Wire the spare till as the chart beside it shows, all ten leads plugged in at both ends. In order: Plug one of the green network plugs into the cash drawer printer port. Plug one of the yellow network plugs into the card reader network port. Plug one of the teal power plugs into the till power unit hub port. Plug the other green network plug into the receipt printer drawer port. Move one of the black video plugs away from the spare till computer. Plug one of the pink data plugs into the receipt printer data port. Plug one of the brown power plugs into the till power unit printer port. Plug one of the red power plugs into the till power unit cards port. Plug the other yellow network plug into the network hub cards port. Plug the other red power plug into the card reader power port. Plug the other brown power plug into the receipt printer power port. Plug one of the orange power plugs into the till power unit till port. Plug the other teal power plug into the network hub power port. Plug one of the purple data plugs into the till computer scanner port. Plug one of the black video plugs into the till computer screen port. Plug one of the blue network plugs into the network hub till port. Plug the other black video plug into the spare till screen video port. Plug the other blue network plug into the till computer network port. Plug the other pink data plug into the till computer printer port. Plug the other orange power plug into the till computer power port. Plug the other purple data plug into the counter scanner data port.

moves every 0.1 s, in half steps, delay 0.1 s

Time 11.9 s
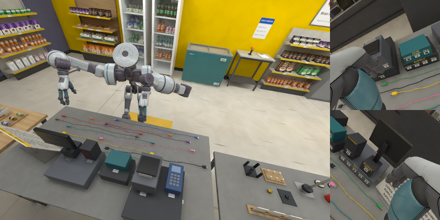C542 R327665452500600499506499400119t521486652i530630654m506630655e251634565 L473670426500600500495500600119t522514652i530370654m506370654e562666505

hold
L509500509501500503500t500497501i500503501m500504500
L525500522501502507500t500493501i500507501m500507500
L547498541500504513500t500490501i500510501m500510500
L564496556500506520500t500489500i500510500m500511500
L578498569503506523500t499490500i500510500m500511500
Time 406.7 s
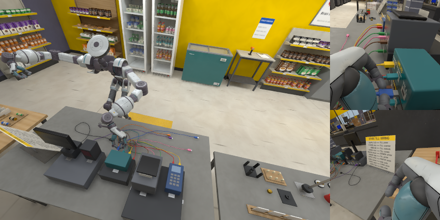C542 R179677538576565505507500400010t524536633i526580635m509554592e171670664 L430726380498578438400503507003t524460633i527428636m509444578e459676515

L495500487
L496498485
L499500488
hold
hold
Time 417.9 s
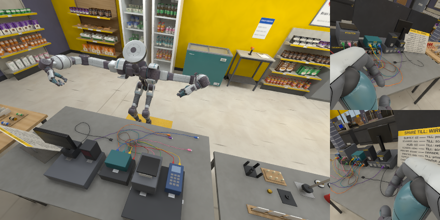C542 R278677518576565505506500400010t524536633i526580635m509554592e270670644 L549667494432564535545500589009t524463633i526420635m509446593e609687597

B500544500
B500544500
B500544499
B500543500
B500542500
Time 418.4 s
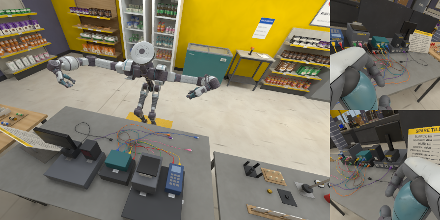C542 R299677514576565505506500400010t524536633i526580635m509554592e292670640 L570667489432564535545500589009t524463633i526420635m509446593e631687592

B500541500
B500541499
B500541500
B500540500
B500539500
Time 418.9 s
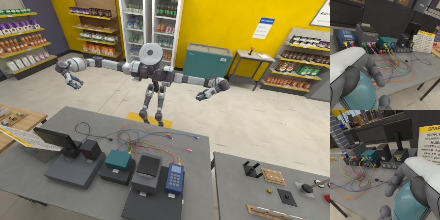C542 R320677510576565505506500400010t524536633i526580635m509554592e313670636 L591667484432564535545500589009t524463633i526420635m509446593e652687587

B500537499
B500536500
B500535500
B500535500
B500533499
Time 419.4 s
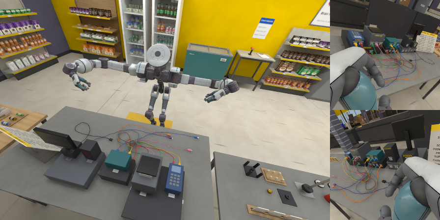C542 R338677506576565505506500400010t524536633i526580635m509554592e331670632 L609667481432564535545500589009t524463633i526420635m509446593e670687584

B500532500
B500530500
B501529500
B501527500
B500526500
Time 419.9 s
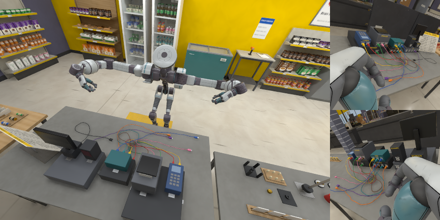C542 R354677503576565504506500400010t524536633i526580635m509554592e347670629 L625667477432564535545500589009t524463633i526420635m509446593e686687580

B500524500
B500523500
B500521500
B500519500
B500517499
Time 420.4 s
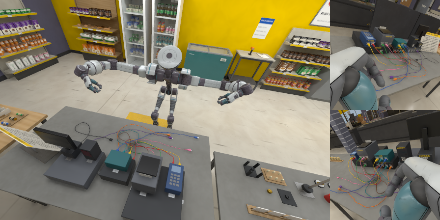C542 R366677500576565504506500400010t524536633i526580635m509554592e359670626 L637667475432564535545500589009t524463633i526420635m509446593e698687577

B500516500
B500514500
B500512500
B500510500
B500508500
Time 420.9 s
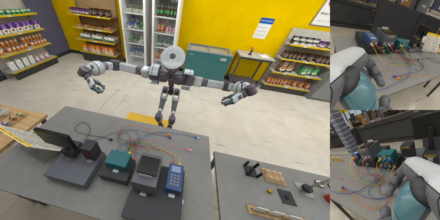C542 R373677499576565504506500400010t524536633i526580635m509554592e366670625 L644667473432564535546500589009t524463633i526420635m509446593e705687576

B500506500
hold
B500502500
hold
hold
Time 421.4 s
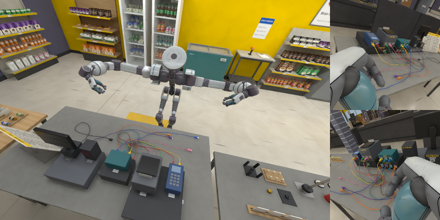C542 R376677498576565504506500400010t524536633i526580635m509554592e369670624 L647667472432564535546500589009t524463633i526420635m509446593e708687575

hold
R501508483500504500500t500497500i500503500
R501518463500508500500t500495500i499505500
R503530440501512503500
R505538423501516503500
R508544411501518503500
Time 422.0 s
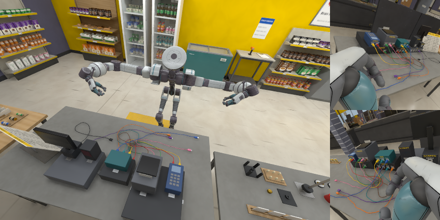C542 R376680492576565501501500400017t524532633i525584635m509554592e368670621 L647667472432564535546500589009t524463633i526420635m509446593e708687575

R506548406499520502500
R508548402498520504500
R506548401500522504500
R508548402500522504500
R508548402498522504500
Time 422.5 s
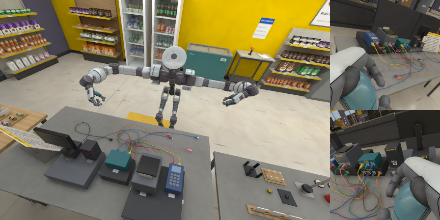C542 R377692468574567490486501401018t524531633i525585635m509554592e366674607 L647667472432564535546500589009t524463633i526420635m509446593e708687575

R508548400498522504500
R508548402498522504500e499518440
R508548402500522504500e502514439
R508548402500522504500
R509556409500520504500
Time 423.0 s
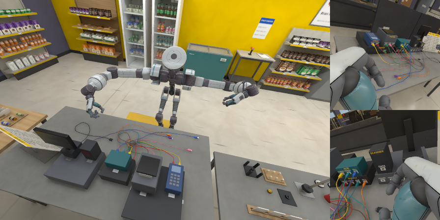C542 R378705440569568477467501406018t524531633i525585635m509554592e365680588 L646667472432564535546500589009t524463633i526420635m509446593e708686575

R511566424498518504500
R512574446498514504500
R512578464
R512580479e504518482
R511580490e502514490
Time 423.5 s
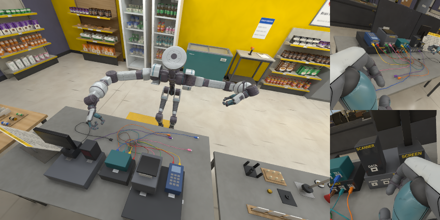C542 R380720425565570470457501410018t524531633i525585635m509554592e367685579 L647667472432564535546500589009t524463633i526420635m509446593e708686575

R511578494
R511574496
R508564497500502500500
R505546498
R505526498
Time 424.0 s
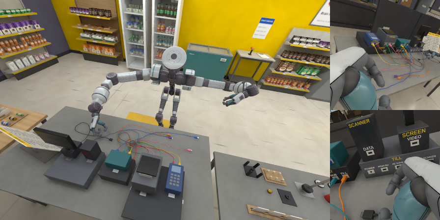C542 R383739423565570469457500410018t524531633i525585635m509554592e368690576 L647667472432564535546500589009t524463633i526420635m509446593e708687575

hold
hold
hold
R516508494
R535518485
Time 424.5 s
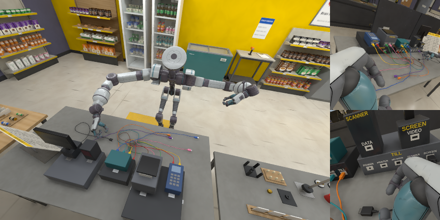C542 R383743423565570469456500410018t524531633i525585635m509554592e368691576 L647667472432564535546500589009t524463633i526420635m509446593e708687575

R553528480
R556530479
R550530481e506506478
R538532484e506506478
R522530490e504506486
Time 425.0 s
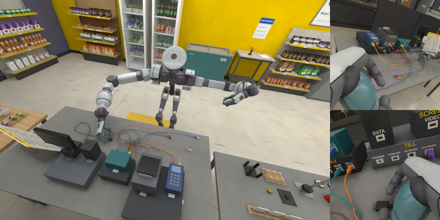C542 R396750418565570469456500410018t524531633i525585635m509554592e369694571 L647667472432564535546500589009t524463633i526420635m509446593e708687575

R512526497
R505514498
Rm500500501
hold
Rm499500501
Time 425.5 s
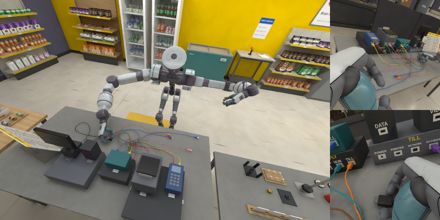C542 R398754417564570469456500410018t524531633i525585635m509554592e370695569 L647667472432564535546500589009t524463633i526420635m509446593e708687575

Rt500500501
Rt500503500i501497500
Rt500505500i501495500
hold
Ri500495500
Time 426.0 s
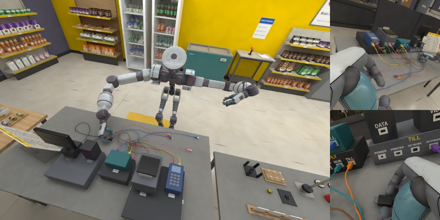C542 R398754417564570469456500410013t525535633i526581635m508554593e370695569 L647667472432564535546500589009t524463633i526420635m509446593e708687575

Ri500495500
Rt499501500
Rt499502500i500495500
Rt499503500i500501500
Rt500503499i501496498
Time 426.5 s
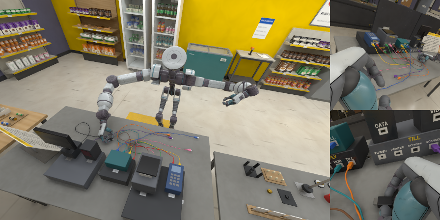C542 R398754417564570469456500410008t525537633i526576636m508554593e370695569 L647667472432564535546500589009t524463633i526420635m509446593e708687575

Rt501513495i503487494m501500497
Rt502521490i504479489m501500496
Rt502523488i504478487
R500492500t502524488i503478487m500500496
R500472500m500500496
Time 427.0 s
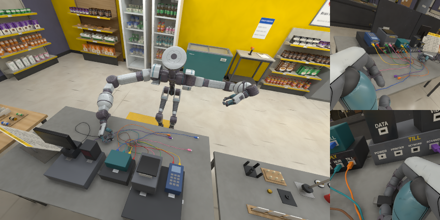C542 R398754417564570469456500410005t525539633i528575635m509554589e370695569 L647667472432564535546500589009t524463633i526420635m509446593e708687575

R498450499500502500500t502522489i503479488m500500496
R493434497500508500500t501518491i502482490m500500496
R483430494502516501500t501514493i501485493m500500496
R474432490504526502500t500512494i501488494m500500496
R466440487505534504500t501514494i502485493m500500496
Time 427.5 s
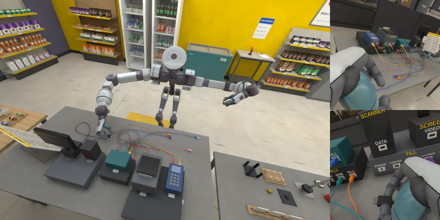C542 R396740416562570465450501414005t525539633i527575635m509554582e368690571 L647667472432564535546500589009t524463633i526420635m509446593e708687575

R464448483505540504500t501517492i503483491m500501497e497472501
R461458484505542504500t502519491i504481490e499478497
R462464487505542504500t502521489i504479488m500501499e500484496
R460472491505542504500t502524487i505477486
R459478492505542504500
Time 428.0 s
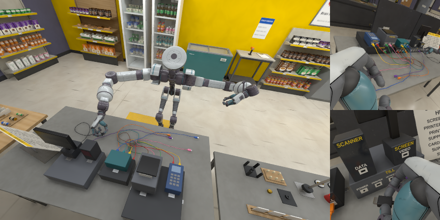C542 R386729412545573449423502436005t525539633i527574635m509555578e368684571 L647667472432564535546500589009t524463633i526420635m509446593e708686575

R459484492505542504500
R461488493505542504500
R460494495505542504500
R460498497505542504500
R460500497506542505500e510498465
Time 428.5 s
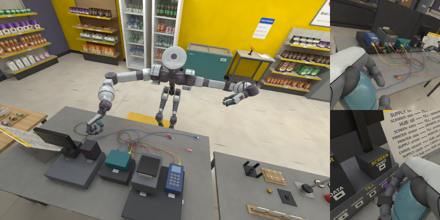C542 R374725410523576439406502467005t525539633i527574635m509556578e369684567 L647667472432564535546500589009t524463633i526420635m509446593e708687575

R460500495507542503500
R460498495507542503500
R462500496506542505500
R460500495506542505500
R459500494506542505500
